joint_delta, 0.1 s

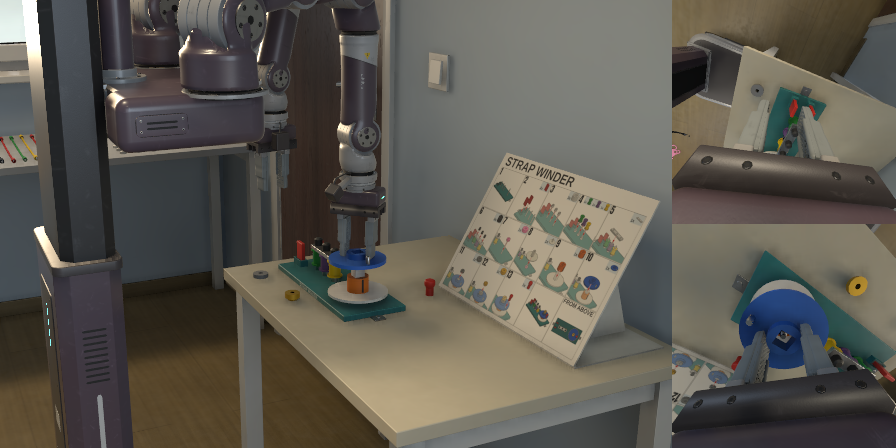R joints -29 70 11 99 29 0 -45, 365 -22 97, -1 0 -100, -71 71 1, 41. L joints 15 52 17 126 0 -15 -95, 300 256 172, 0 0 -100, 98 19 0, 37. Torso joints 853. Base. Camera -356 -1497 629, 40 87 -28, 91 -42 0

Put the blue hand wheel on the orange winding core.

R501488540468505502494490 B500500500
